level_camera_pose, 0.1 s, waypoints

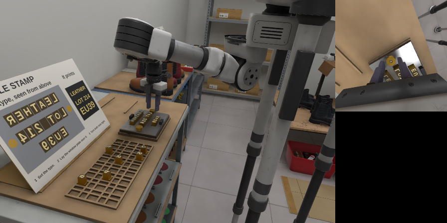R -40 434 988, 1 100 0, 83 0 -55, 35. Base. Camera 502, 3 42 91, 100 -6 0
R490609497501600500583500445035 B500500500

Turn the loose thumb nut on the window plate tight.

R490612497500600500600500492035
